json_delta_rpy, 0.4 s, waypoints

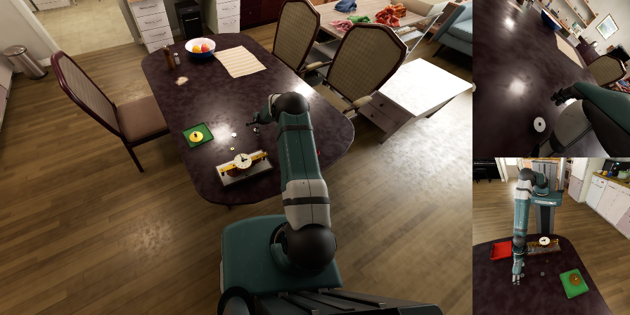R 748 -13 38, 3 0 -100, 100 -4 3, 96, tips 15 -12 123, 24 106 124, 6 106 125. Base. Camera 10 168 863, 54 -4 -84, -8 -100 0

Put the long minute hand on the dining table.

{"arm": {"position": {"x": -12.9, "y": 5.5, "z": 17.2}, "rotation": {"roll": -0.1, "pitch": 0.0, "yaw": -0.1}, "grip": 0.75, "thumb": {"thumb_x": 0.0, "thumb_y": 16.4, "thumb_z": 1.0}, "index": {"index_x": 0.0, "index_y": -16.7, "index_z": 2.0}, "middle": {"middle_x": 0.0, "middle_y": -14.1, "middle_z": 0.0}}, "base": {"forward": 0.1, "left": 0.0, "turn_left": 0.0}}
